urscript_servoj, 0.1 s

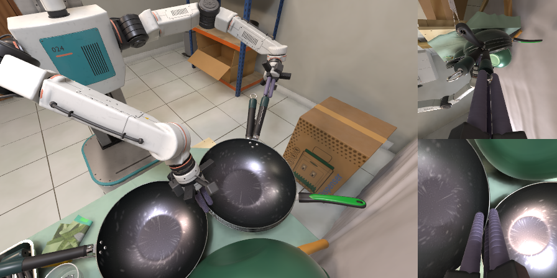R joints 109 -8 41 55 111 50 -20, 810 88 118, 41 12 -90, 79 -54 29, 13. L joints 133 81 24 69 24 -82 -83, 614 561 207, 52 -78 -34, 84 54 5, 9. Torso joints 470. Camera 1013 -45 668, -55 40 -73, 61 80 -1
servoj([1.9000, -0.1364, 0.7124, 0.9514, 1.9306, 0.8758, -0.3465]) # right
rq_move(226) # right
servoj([2.3213, 1.4173, 0.4184, 1.2068, 0.4155, -1.4366, -1.4559]) # left
rq_move(235) # left
set_torso([0.470])

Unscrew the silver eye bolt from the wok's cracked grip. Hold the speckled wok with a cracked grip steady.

servoj([1.8979, -0.1443, 0.7069, 0.9460, 1.9254, 0.8832, -0.3604]) # right
rq_move(254) # right
servoj([2.3463, 1.3879, 0.3584, 1.1929, 0.4573, -1.4501, -1.0960]) # left
rq_move(253) # left
